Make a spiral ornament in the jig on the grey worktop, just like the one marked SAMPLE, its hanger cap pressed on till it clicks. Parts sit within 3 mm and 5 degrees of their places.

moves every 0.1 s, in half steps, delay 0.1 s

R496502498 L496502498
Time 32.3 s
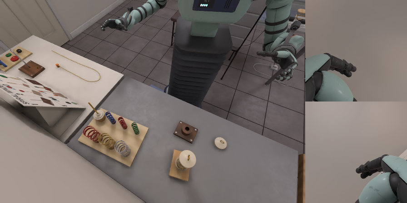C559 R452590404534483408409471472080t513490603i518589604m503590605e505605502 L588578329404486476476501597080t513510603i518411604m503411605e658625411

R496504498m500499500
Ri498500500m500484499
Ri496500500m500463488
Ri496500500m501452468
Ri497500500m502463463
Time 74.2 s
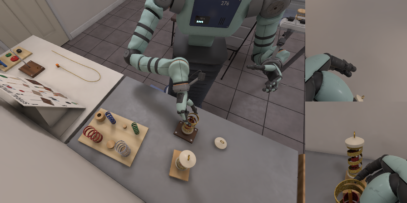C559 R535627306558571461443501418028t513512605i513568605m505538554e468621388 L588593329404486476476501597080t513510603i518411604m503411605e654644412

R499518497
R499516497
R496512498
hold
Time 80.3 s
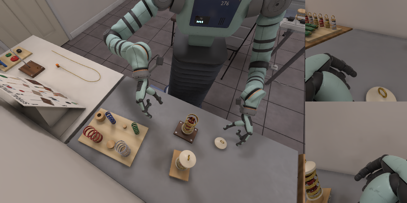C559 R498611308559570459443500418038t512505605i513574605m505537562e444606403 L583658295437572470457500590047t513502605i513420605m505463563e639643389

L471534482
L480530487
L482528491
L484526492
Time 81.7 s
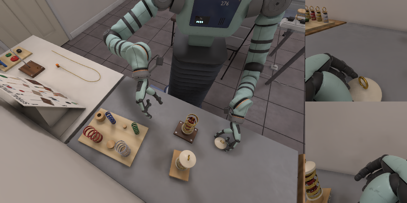C559 R498611308559570459443500418038t512505605i513574605m505537562e444606403 L576667291437572470457500590037t513495605i513428605m505463563e633643387

Lt500497500i500505500
Lt500501500i499500500
Lt500496500i500505500m500500499
Lt500490500i500510499m500500497
Lt500486499i501514498
Lm500500497
Lt501485499i502514499m500500497
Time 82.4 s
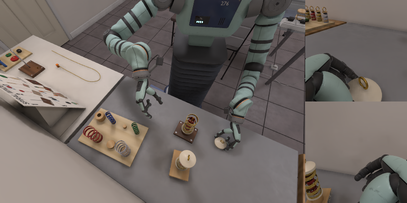C559 R498611308559570459443500418038t512505605i513574605m505537562e444606403 L576667291437572470457500590033t513493605i513432605m505463560e633643387

hold
Li501514499m500500497
hold
hold
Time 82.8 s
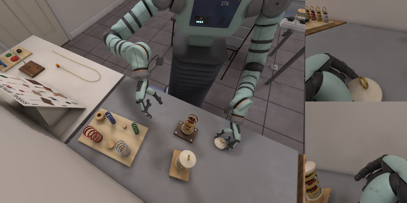C559 R498611308559570459443500418038t512505605i513574605m505537562e444606403 L576667291437572470457500590033t513493605i513432606m505463556e633643387

L496476500500504500500t501478497i501520496m500500498
L493446501500506500500t501477497i502522496m500500498
L486424506501508498500t501476496i502523495m500500498e517490484
L478410511501510498500m500499498e512488477
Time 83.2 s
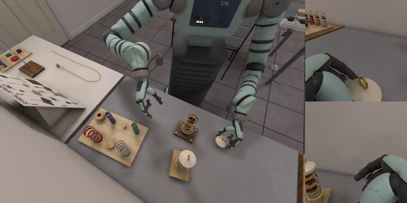C559 R498611308559570459443500418038t512505605i513574605m505537562e444606403 L575656292436572472460500592032t513493605i512432605m505463554e634642384

L466406516502514501500e502488476
L455410521502516501500e493488476
L445416530500518500500
L438422535500520500500
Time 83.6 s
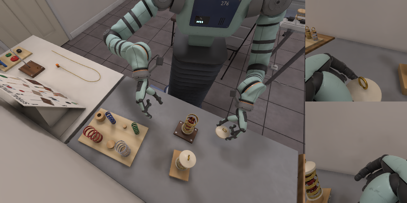C559 R498611308559570459443500418038t512505605i513574605m505537562e444606403 L566636298434572480471500596033t513493604i512432605m505462553e631639378

L438428535503518499500
L439432533503516499500e480480465
L449446527500514500500e500474462
L465462518500512500500e501480473
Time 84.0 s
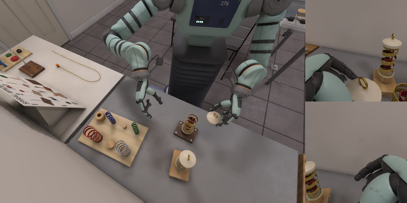C559 R498611308559570459443500418038t512505605i513574605m505537562e444606403 L555622305432572488481499598033t513493604i512432605m505462553e626636373

L482482508e499492488
hold
L496502498
hold
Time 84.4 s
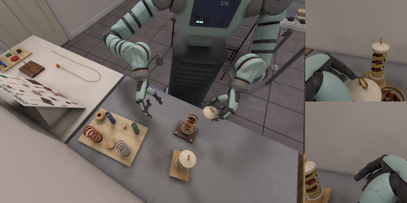C559 R498611308559570459443500418038t512505605i513574605m505537562e444606403 L552618308432572490485499599033t513493604i512432605m505462553e625633369

L495504497
L476504494
L455506492e490488485
L442506489499500502500e493480476
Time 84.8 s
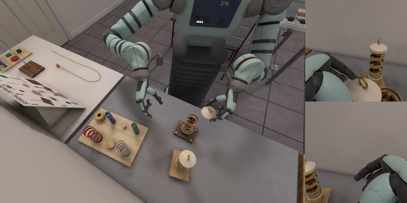C559 R498611308558570459443500418038t512505605i513574605m505537562e444606403 L547619307432572490485499599033t513493604i512432605m505462553e623632367

L440508488e492476473
L452510492e497480480
L469512495e504488488
L484516496e508498498
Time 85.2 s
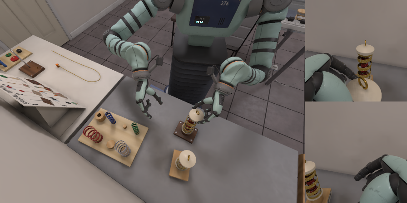C559 R498611308559570459443500418038t512505605i513574605m505537562e444606403 L538620306431572490485500599033t513493604i512432605m505462553e620628362

L495520497t500477496e511506506
L496518498e511508508
L496514498e511508506
L497510496e509506505
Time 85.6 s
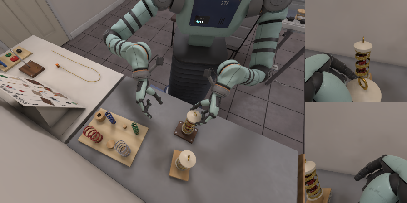C559 R498611308559570459443500418038t512505605i513574605m505537562e444606403 L537623306431572490485500599033t512493604i512432605m505462553e621628362

Le509504505
hold
L498502499498500499500
hold
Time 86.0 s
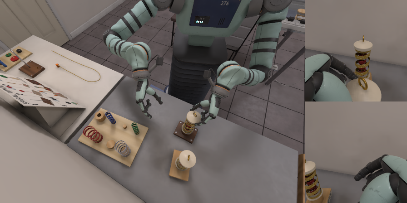C559 R498611308559570459443500418038t512505605i513574605m505537562e444606403 L537623305431572490485500599033t511493604i512432605m505462553e621628362

hold
L496512498t502473496i504525494
L496522498t502471495i504527493
L496524498
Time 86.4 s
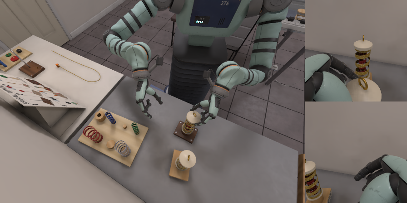C559 R498611308559570459443500418038t512505605i513574605m505537562e444606403 L537625305431572489485501599033t511493604i514432605m505462553e621629363

L497522496i502527493
L497520496t504471495
L496520498
L495520497
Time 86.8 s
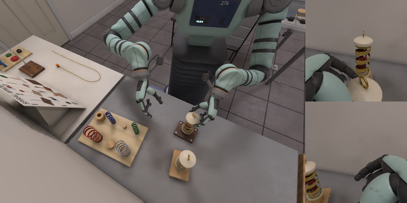C559 R498611308558570459443500418038t512505605i513574605m505537562e444606403 L537627306431571489485501599033t513493604i515432605m505462553e622629364

hold
hold
hold
L495510497t499485499i500514498
L495504497t499500500i500500501
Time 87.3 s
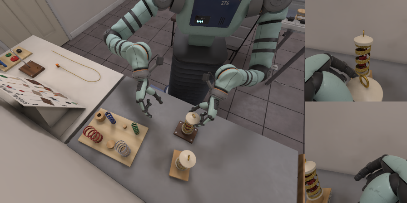C559 R498611308559570459443500418038t512505605i513574605m505537562e444606403 L537628306431571489486501599033t515493604i515432605m505462553e622630364

L493502496t500501500i500499500
L495500497
Lt500501500i500500499
Lt500501500i500499500
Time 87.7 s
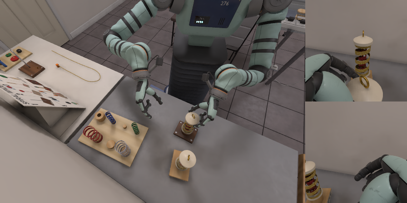C559 R498611308559570459443500418038t512505605i513574605m505537562e444606403 L537627305431572490485500599036t514495604i515430606m505462553e621629364

Lt500506500i500492500m500501503
Lt499507500i499490500m500501506
Lt499504500i499493500m500502506
Lt499500500i499498500m500501506
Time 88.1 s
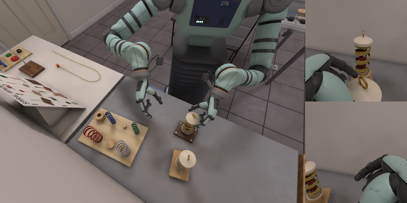C559 R498611308559570459443500418038t512505605i513574605m505537562e444606403 L537627305431572489485501599046t514501604i514421605m505463558e621629364

Li499501500m500500504
L499502497t499502500i499497500
L513490500t499505500i499495500
L532476504m500500501e532500499
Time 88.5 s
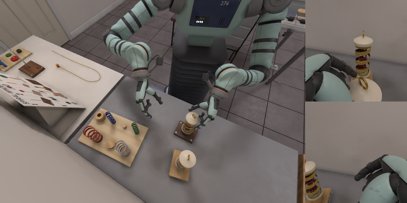C559 R498611308559570459443500418038t512505605i513574605m505537562e444606403 L537627305431572490485500599047t513501604i513420606m505463562e622629364

L547462505e542498498
L557452508e544496499
L559448509e542492498
L554450506e539488496
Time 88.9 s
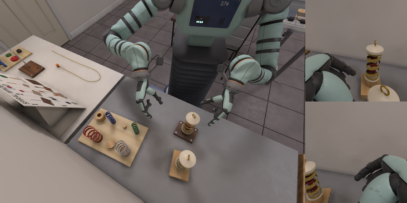C559 R498611308559570459443500418038t512505605i513574605m505537562e444606403 L550615308431572489485501599052t512505604i513417605m505464562e630628363

L541460504e531488494
L528472503
L512486499
hold
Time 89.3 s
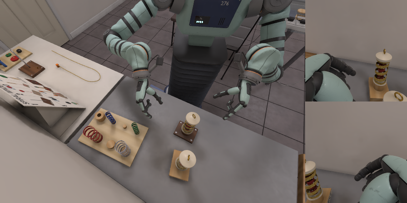C559 R498611308559570459443500418038t512505605i513574605m505537562e444606403 L557608309431572489485501599052t512505604i513417605m505464562e634626362

hold
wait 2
L499504497
hold
hold
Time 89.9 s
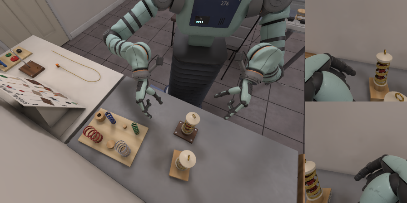C559 R498611308559570459443500418038t512505605i513574605m505537562e444606403 L558608309431572489485501599052t512505604i513417605m505464562e634626361

hold
hold
hold
hold
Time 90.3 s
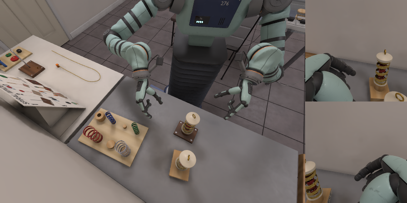C559 R498611308559570459443500418038t512505605i513574605m505537562e444606403 L558608309431572489485501599052t512505604i513417605m505464562e634626361

hold
hold
hold
hold
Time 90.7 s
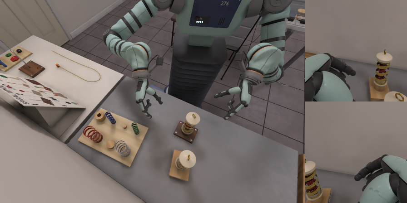C559 R498611308559570459443500418038t512505605i513574605m505537562e444606403 L558608309431572489485501599052t512505604i513417605m505464562e634626361

done
